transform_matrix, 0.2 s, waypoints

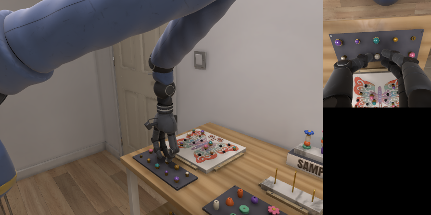R 557 -439 51, -1 1 -100, 53 85 1, 22, tips 0 -23 176, 15 21 178, -15 22 178. Camera -160 -796 512, 84 43 -32, 45 -89 -4
matrix: -0.851 0.525 -0.005 0.557 0.525 0.851 0.010 -0.439 0.010 0.006 -1.000 0.051; gripper: 0.022; thumb: 0.000 -0.023 0.176; index: 0.015 0.021 0.178; middle: -0.015 0.022 0.178

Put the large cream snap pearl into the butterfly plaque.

matrix: -0.851 0.525 -0.005 0.556 0.525 0.851 0.010 -0.439 0.010 0.006 -1.000 0.040; middle: -0.015 0.022 0.179
